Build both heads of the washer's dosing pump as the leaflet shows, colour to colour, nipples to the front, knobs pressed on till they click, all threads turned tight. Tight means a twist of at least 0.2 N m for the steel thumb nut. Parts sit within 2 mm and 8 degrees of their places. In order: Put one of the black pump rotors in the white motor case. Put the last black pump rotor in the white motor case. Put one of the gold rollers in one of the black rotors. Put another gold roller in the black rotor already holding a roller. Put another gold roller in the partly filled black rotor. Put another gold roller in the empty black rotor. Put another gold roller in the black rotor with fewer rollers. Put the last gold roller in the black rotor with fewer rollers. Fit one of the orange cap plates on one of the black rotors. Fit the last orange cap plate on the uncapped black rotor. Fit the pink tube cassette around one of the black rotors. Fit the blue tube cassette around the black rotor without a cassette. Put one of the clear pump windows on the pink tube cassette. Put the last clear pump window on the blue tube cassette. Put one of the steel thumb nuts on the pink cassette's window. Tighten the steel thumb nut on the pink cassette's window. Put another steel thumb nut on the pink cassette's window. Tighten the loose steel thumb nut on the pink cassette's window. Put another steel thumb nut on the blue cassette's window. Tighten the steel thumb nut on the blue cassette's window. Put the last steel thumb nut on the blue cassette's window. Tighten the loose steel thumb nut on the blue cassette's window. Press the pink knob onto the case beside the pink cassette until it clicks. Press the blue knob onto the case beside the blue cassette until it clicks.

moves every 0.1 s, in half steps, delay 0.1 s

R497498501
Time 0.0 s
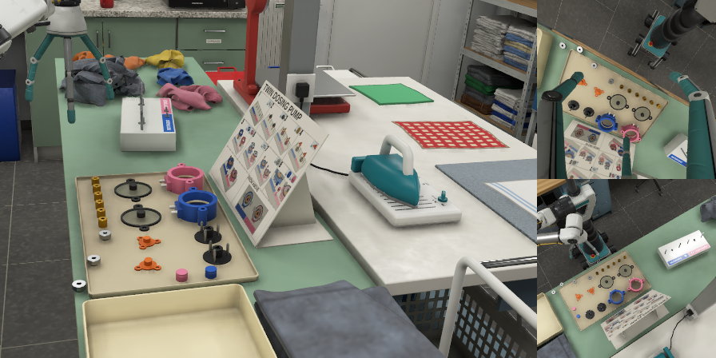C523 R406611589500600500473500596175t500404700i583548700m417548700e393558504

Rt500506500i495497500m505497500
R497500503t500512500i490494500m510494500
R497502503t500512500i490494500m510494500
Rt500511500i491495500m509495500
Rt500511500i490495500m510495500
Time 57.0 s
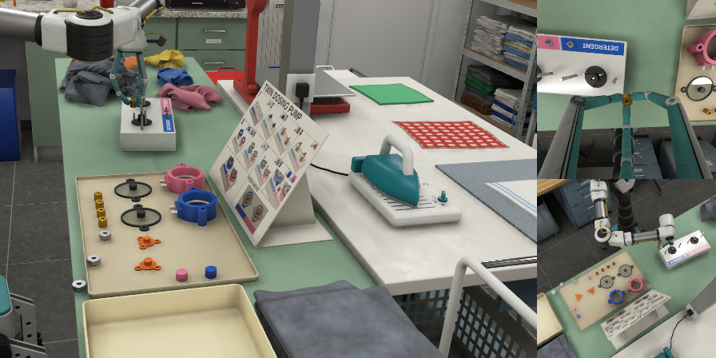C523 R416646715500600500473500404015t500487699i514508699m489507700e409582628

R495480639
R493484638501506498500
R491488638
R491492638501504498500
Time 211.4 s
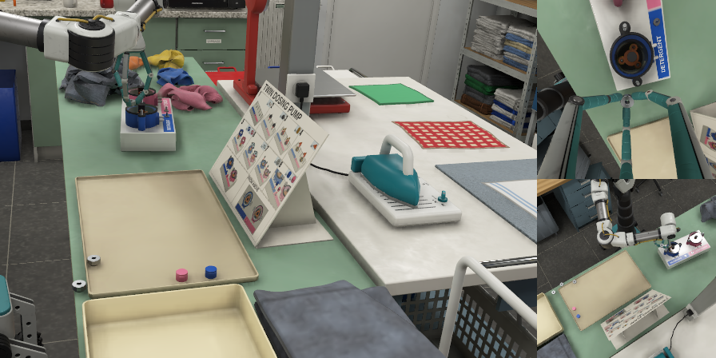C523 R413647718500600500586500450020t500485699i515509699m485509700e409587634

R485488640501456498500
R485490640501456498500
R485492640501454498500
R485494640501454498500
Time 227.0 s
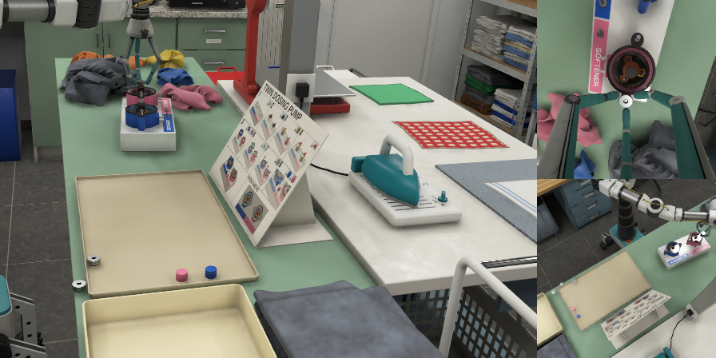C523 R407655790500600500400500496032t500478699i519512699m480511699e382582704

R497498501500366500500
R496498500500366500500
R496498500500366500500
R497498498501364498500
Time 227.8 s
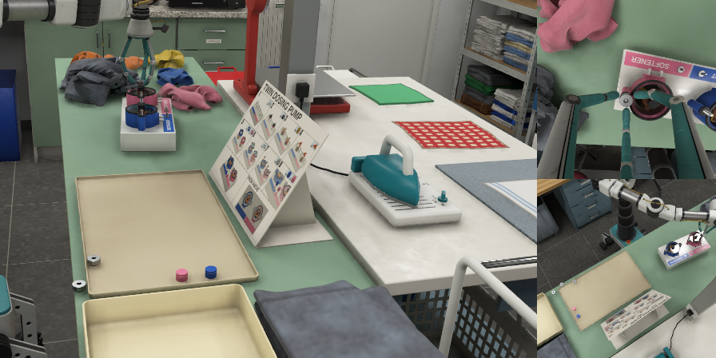C523 R407655790500600499504499400032t500477699i519512699m480511699e382581704

R497498498502366501500
R498498499500366500500
R497498501500366500500
R496498500500366500500
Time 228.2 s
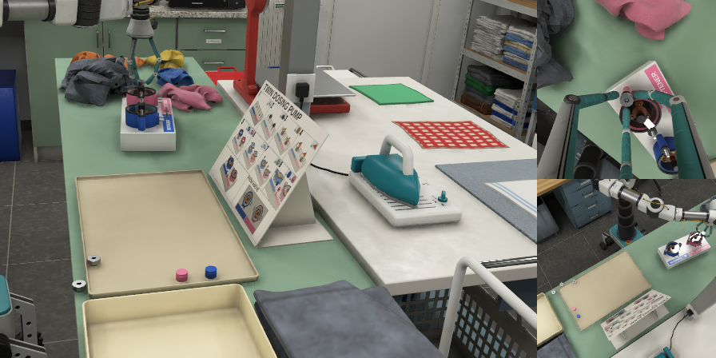C523 R407655790500600500574500432032t500477699i519512699m480511699e382581704

R496498500500366500500
R497498498500366500500e496508502
R498498499500366500500
R496498500500366500500
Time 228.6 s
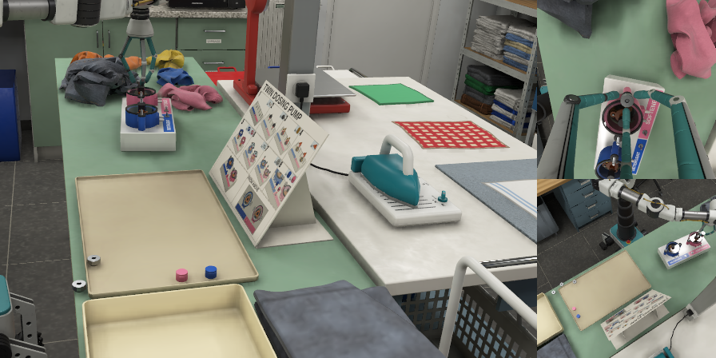C523 R407655790500600500600500504032t500477699i519512699m480511699e382582703

R497498501500372500500
R497496501500408500500
hold
R497498498500484500500
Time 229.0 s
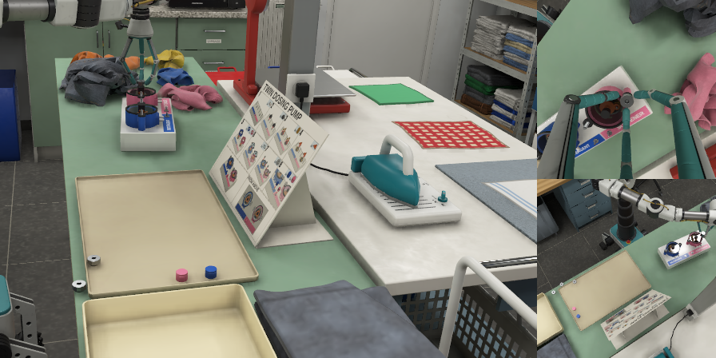C523 R407655790500600500576500565032t500477699i519512699m480511699e382582704

R497498498
hold
hold
Rt500505500i496497500m505498500
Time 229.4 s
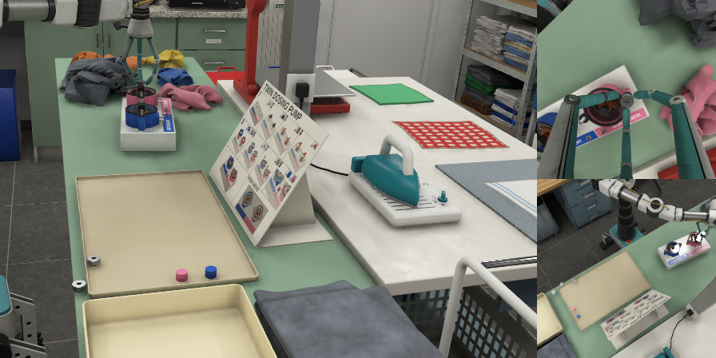C523 R407655790500600500573500568032t500477699i519512699m480511699e382582703

hold
Rt500505500i496497500m504498500
Rt500505500i496498500m504497500
Rt500501500i498499500m501499500
Rt500504498i493496497m507496497
Rt500509496i488493495m512493495
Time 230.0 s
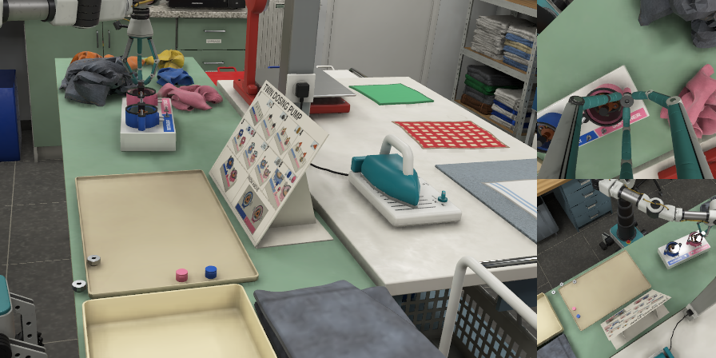C523 R407655790500600500574500568021t500484699i515508699m485509699e382582703

Rt500511496i486492494m515492494
R496498500500524500500i486493495
R497498498500566500500
R497498501500606500500
R497498501500628500500m513491495
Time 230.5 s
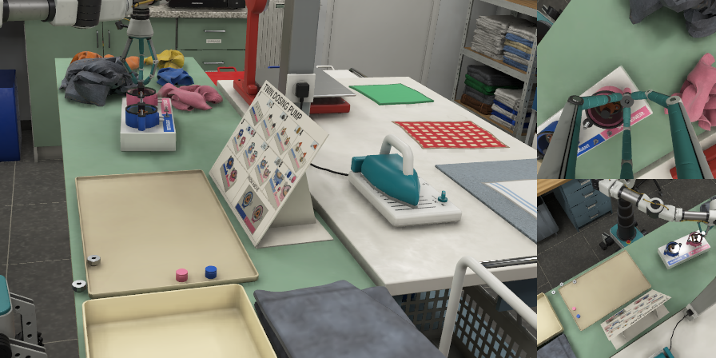C523 R407655790500600500590500543020t500484699i515507699m486509699e382582703

R497498501500634500500
R497498498500636500500
R497498498498636499500i485495495
R497498498498636499500
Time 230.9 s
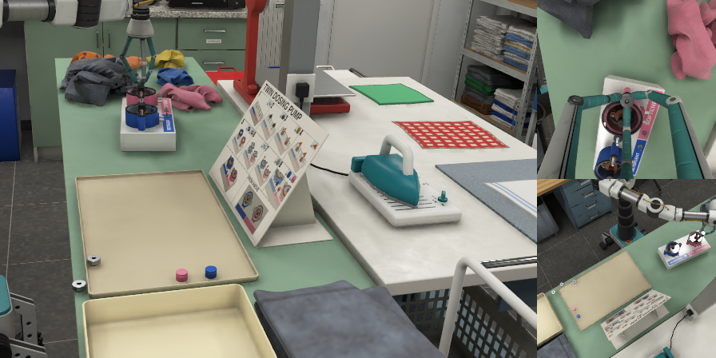C523 R407655790500600500594500466020t500484699i516507699m486509699e382582703

R497496498498636499500
R497498498500636500500
R497498498500636500500
R497498498500636500500i484496495m512490495
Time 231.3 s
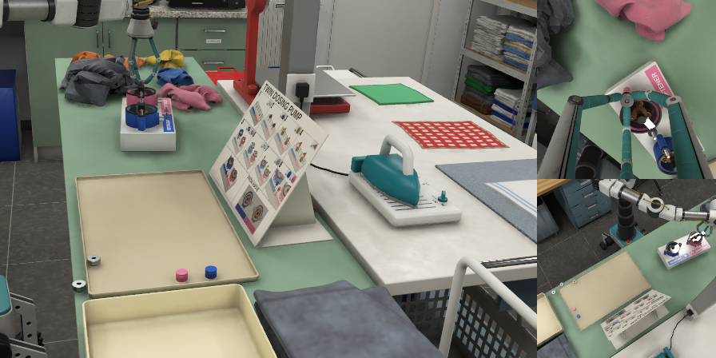C523 R407655790500600500542500409020t500484699i516507699m486509699e382582704

R497498498500636500500
R495498497500638500500
R495498497500638500500
R495498497498636499500
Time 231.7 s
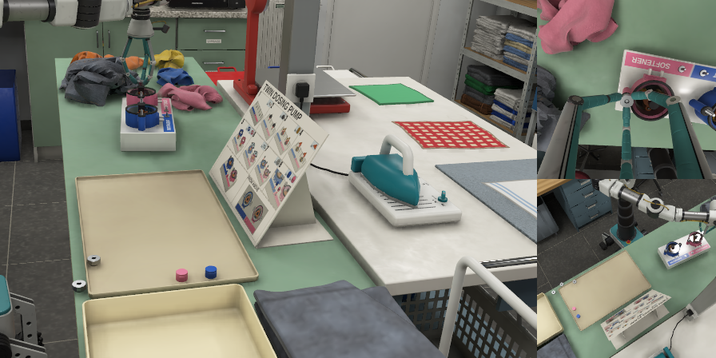C523 R407655790500600500464500407020t500484699i515508699m485508699e382582703

R495496497498636499500
R494496499500636500500
R494498499500636500500
R494498499500636500500
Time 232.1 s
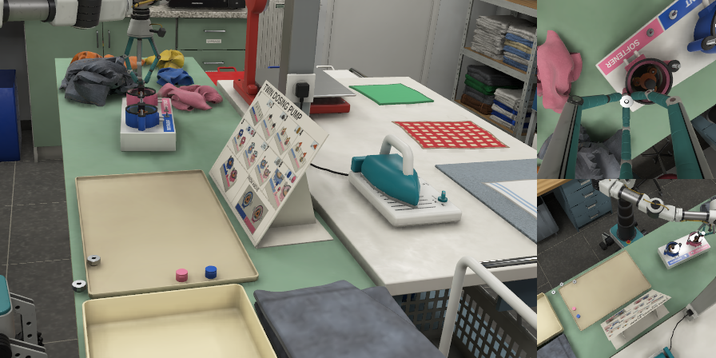C523 R407655790500600500408500461020t500484699i515508699m485508699e382582703

R494498499500636500500
R494498499500636500500e495512504
R494498499500636500500
R496498500500636500500t500510497i485496495m514492495
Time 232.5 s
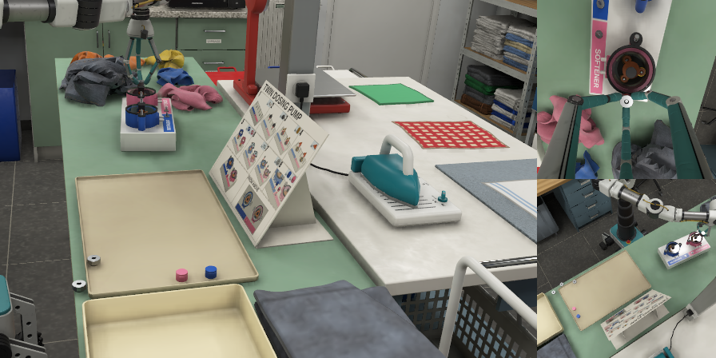C523 R407655790500600500408500538020t500484699i514508699m484508699e382584703

R496498500500636500500
R496498500500636500500
R496498500500636500500
R496498500500636500500
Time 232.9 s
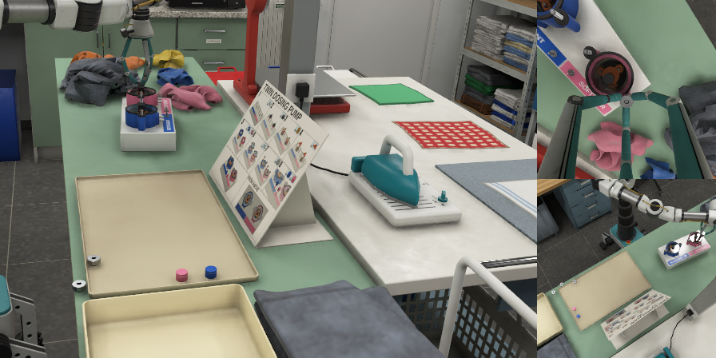C523 R407655790500600500463500593020t500484699i514508699m484508699e382584703

R496498500500614500500
R497496501500570500500
hold
R497496501500508500500
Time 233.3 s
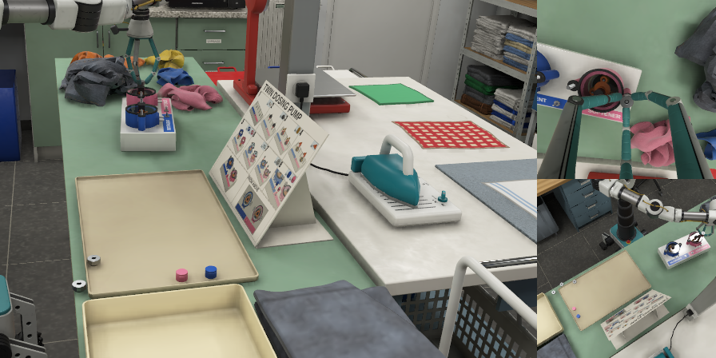C523 R407655790500600500512500599020t500484699i514508699m485508699e382584704

hold
Ri486495496m515493495
R497498501500498500500t500507498i490496497m511495496
R496498500500492500500t500502499i496499499m504498499
R496498500500478500500t500499500i500500499m499500500
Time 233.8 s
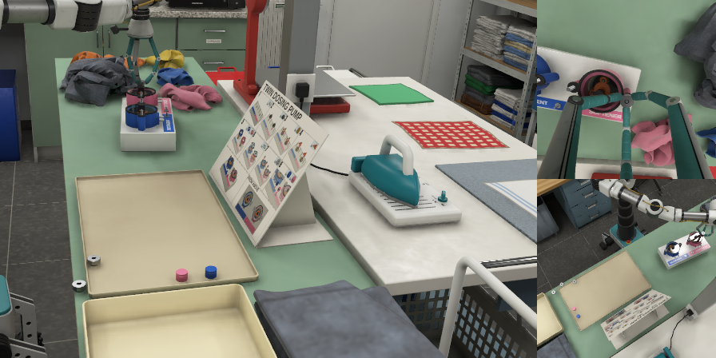C523 R407655790500600500512500599021t500484699i514508699m485509699e382584704

R496498500500444500500t500499500i501501500m499500500
R497498501500408500500t500499500i502501500m499501500
R497498501500380500500t500498500i502501500m499502500
R497498501500370500500t500497500i503501500m498502500
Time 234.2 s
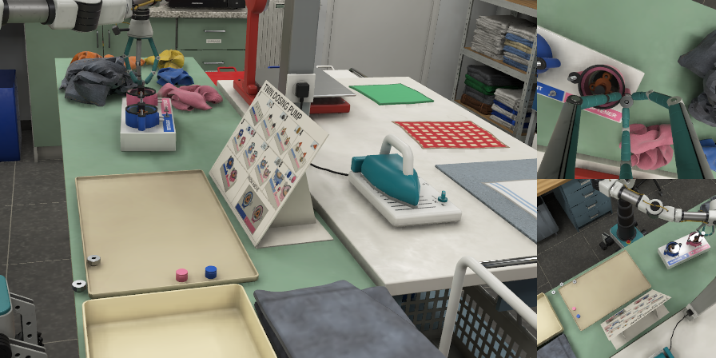C523 R407655790500600500477500597025t500482699i516510699m482509700e382584704

R497498498500368500500t500498500i502501500
R497498498500368500500t500498500i502501500m499501500
R498498499501368498500
R497498501501366498500
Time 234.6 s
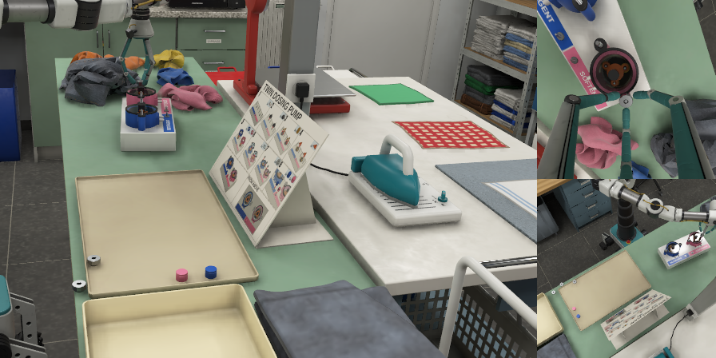C523 R407655790499600500416500554031t500479699i519511699m480511700e382583704

R497498501500366500500t500499501
R496498500500366500500
R496498500500368500500
R497498498500368500500
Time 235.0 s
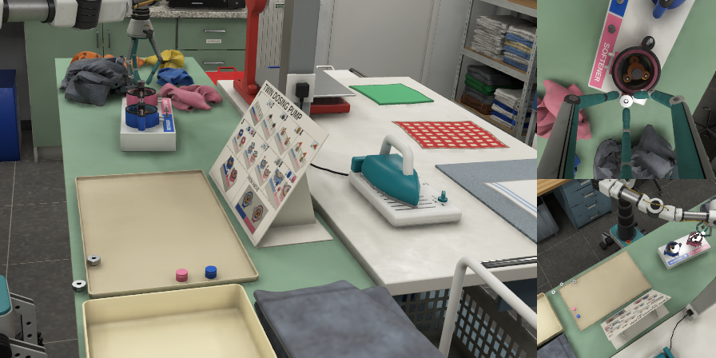C523 R407655790500600500402500479032t500477700i519511699m480511700e382583704

R498498499500368500500
R498498499500366500500
R497498501500366500500
R496498500500366500500
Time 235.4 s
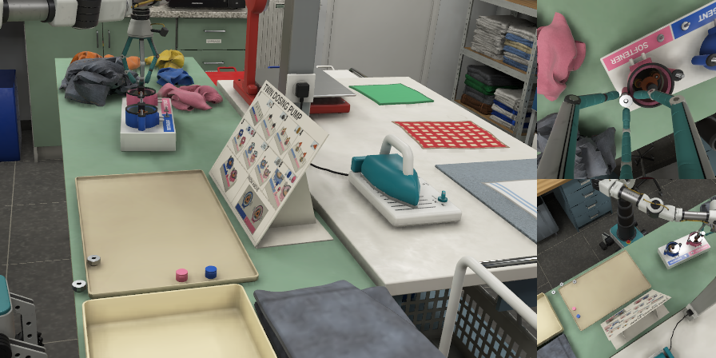C523 R407655790500600500445500416032t500477700i519511699m480511700e382582704

R496498500500368500500
R496498500502368501500
R498498499502368501500
R498498499502368501500
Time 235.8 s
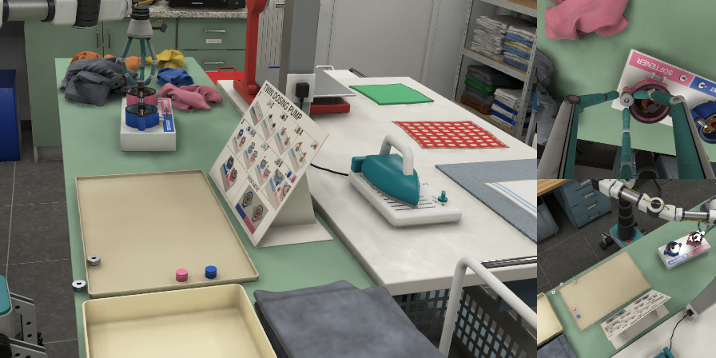C523 R407655790500600500520500402032t500477700i519511699m480511700e382582704

R498498499501366498500
R496498500501366498500
R496498500500366500500
R497498498500368500500
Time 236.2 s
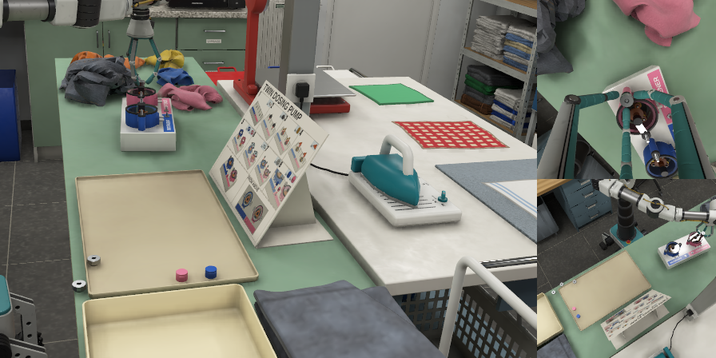C523 R407655790500600500583500445032t500477700i519511699m480511700e382582703

R498498499500368500500
R498498499500368500500
R497498501500368500500
R496498500500374500500
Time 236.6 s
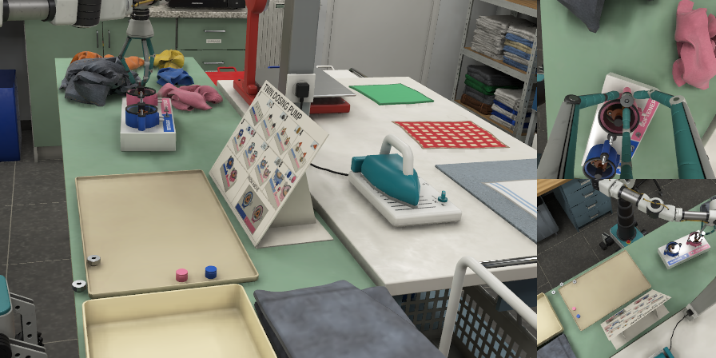C523 R407655790500600500598500519032t500477700i519511699m480511700e382581703

R496498500500410500500
R497498498500452500500
hold
hold
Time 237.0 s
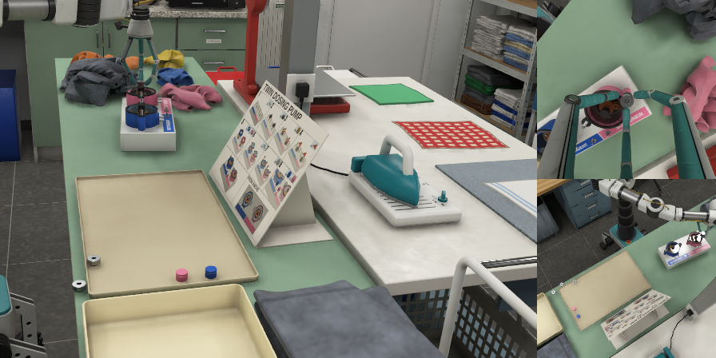C523 R407655790500600500578500563032t500477700i519511699m480511700e382581703

hold
Rt500504500i498499501m503499500
Rt500506500i497498501m505498500
Rt500506500i496498500m505497500
Rt500506500i495497500m505497500
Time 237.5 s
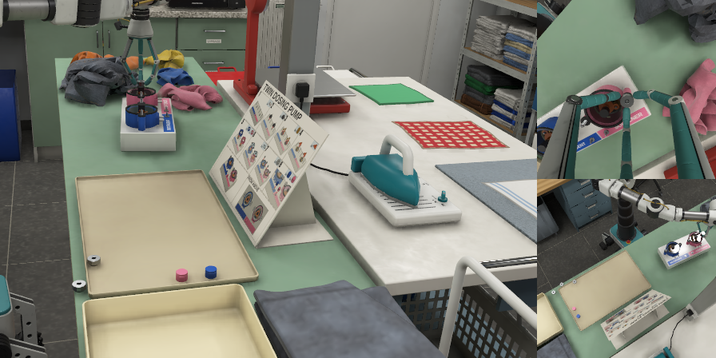C523 R407655790500600500578500563025t500482700i517510700m484510700e382581703

Rt500501500i495497500m501499500
Rt500504498i495497498m505497498
Rt500509497i490494496m511494496
Rt500509497m512493496
R498496499500506500500i490495496m511494496
R498496499500542500500
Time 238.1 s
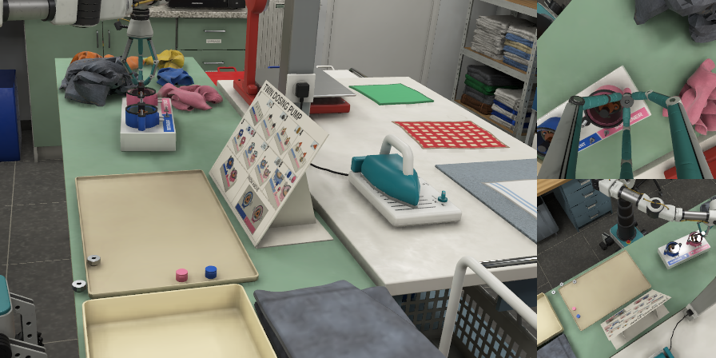C523 R407655790500600500578500562021t500484699i515509700m485509700e382581703

R497496501500586500500
R497498501500618500500m510493496
R497498501500632500500
R497496498500634500500e498508503
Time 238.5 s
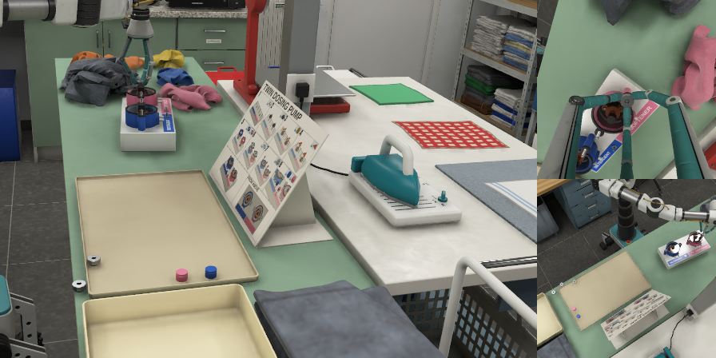C523 R407655790500600500599500510021t500484699i516508700m486509699e382581704

R497496498498634499500
R497498498498634499500i489497496m509492496
R498496499498634499500
R497496498501636498500t500509497i486497496m510491496
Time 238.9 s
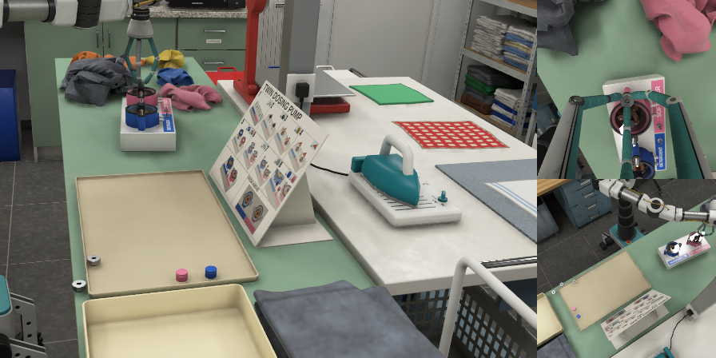C523 R407655790500600500578500437021t500484699i516508699m486509699e382582704

R497496498501636498500t500510496i485496495m511490495
R497496498500634500500t500512496i484495495m513490495
R497496498500634500500
R497496498500634500500
